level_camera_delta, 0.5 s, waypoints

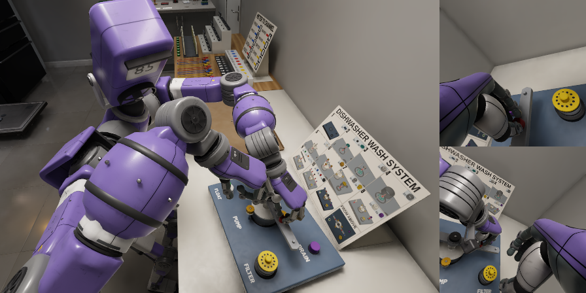R 47 398 292, 0 100 0, 100 0 -10, 39, tips 15 20 125, 24 74 126, 6 74 126, -10 40 66. L 173 566 346, 1 100 -1, -75 2 66, 6, tips 15 -35 124, 23 -57 125, 6 -56 121, -10 -40 64. Base. Camera 730, 0 66 75, 100 1 0

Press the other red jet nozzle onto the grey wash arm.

R501500499500500500501t500500500i500500500r500500500 L499486501501500501506t500503500i500497500m500497500r500500502 B500500500
